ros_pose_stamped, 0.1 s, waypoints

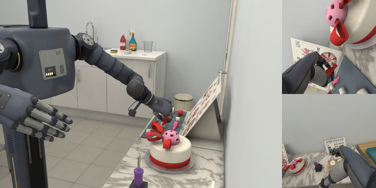R 480 -342 321, 7 76 -64, 100 -9 0, 96, tips 15 -12 123, 21 106 124, 4 106 125, -13 107 122, -28 104 102. L 501 288 97, -4 63 -77, -100 -8 -1, 7, tips 15 -30 124, 16 -60 125, 7 -44 69, -10 -41 61, -21 -40 55. Base. Camera 928 -715 545, -47 84 -29, 87 49 2
right_pose: {position: {x: 0.4799, y: -0.3422, z: 0.3206}, orientation: {x: -0.669, y: -0.611, z: -0.313, w: 0.285}}
right_gripper: {position: 0.0960}
right_thumb: {thumb_x: 0.0150, thumb_y: -0.0121, thumb_z: 0.1230}
right_index: {index_x: 0.0211, index_y: 0.1057, index_z: 0.1242}
right_middle: {middle_x: 0.0040, middle_y: 0.1064, middle_z: 0.1253}
right_ring: {ring_x: -0.0125, ring_y: 0.1067, ring_z: 0.1216}
right_little: {little_x: -0.0281, little_y: 0.1044, little_z: 0.1022}
left_pose: {position: {x: 0.5012, y: 0.2882, z: 0.0969}, orientation: {x: -0.692, y: 0.639, z: 0.244, w: 0.231}}
left_gripper: {position: 0.0065}
left_thumb: {thumb_x: 0.0153, thumb_y: -0.0304, thumb_z: 0.1238}
left_index: {index_x: 0.0156, index_y: -0.0598, index_z: 0.1253}
left_middle: {middle_x: 0.0066, middle_y: -0.0441, middle_z: 0.0687}
left_ring: {ring_x: -0.0095, ring_y: -0.0406, ring_z: 0.0609}
left_little: {little_x: -0.0212, little_y: -0.0402, little_z: 0.0553}
base: {forward: 0.0000, left: 0.0000, turn_left: 0.000}

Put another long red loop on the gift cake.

right_pose: {position: {x: 0.4798, y: -0.3419, z: 0.3208}, orientation: {x: -0.673, y: -0.608, z: -0.307, w: 0.287}}
right_thumb: {thumb_x: 0.0149, thumb_y: -0.0120, thumb_z: 0.1231}
right_index: {index_x: 0.0211, index_y: 0.1056, index_z: 0.1243}
right_middle: {middle_x: 0.0039, middle_y: 0.1063, middle_z: 0.1253}
right_ring: {ring_x: -0.0126, ring_y: 0.1067, ring_z: 0.1216}
left_pose: {position: {x: 0.5413, y: 0.2671, z: 0.1162}, orientation: {x: -0.609, y: 0.712, z: 0.222, w: 0.271}}
left_gripper: {position: 0.0000}
left_thumb: {thumb_x: 0.0153, thumb_y: -0.0334, thumb_z: 0.1231}
left_index: {index_x: 0.0155, index_y: -0.0575, index_z: 0.1237}
left_middle: {middle_x: 0.0065, middle_y: -0.0440, middle_z: 0.0691}
left_ring: {ring_x: -0.0096, ring_y: -0.0407, ring_z: 0.0606}
left_little: {little_x: -0.0209, little_y: -0.0402, little_z: 0.0553}
